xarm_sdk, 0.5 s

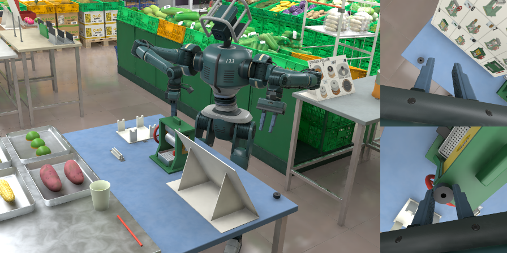R 425 -102 1080, 0 0 -100, 93 36 0, 30. L 566 415 1166, 43 -1 -90, -4 -100 -1, 31. Base. Camera 2138 851 1861, -82 -41 -40, -46 89 3
right.set_servo_cartesian([425.1, -101.7, 1080.2, -179.8, 0.2, 111.0])
right.set_gripper_position(236)
left.set_servo_cartesian([566.0, 415.3, 1165.7, -179.5, -25.5, -2.7])
left.set_gripper_position(237)
base.move(0.0, 0.0, 0.0)

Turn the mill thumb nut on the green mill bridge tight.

right.set_servo_cartesian([425.4, -99.2, 1080.1, -180.2, -0.2, 43.9])
right.set_gripper_position(156)
left.set_servo_cartesian([566.0, 415.9, 1165.1, -179.5, -25.5, -2.6])
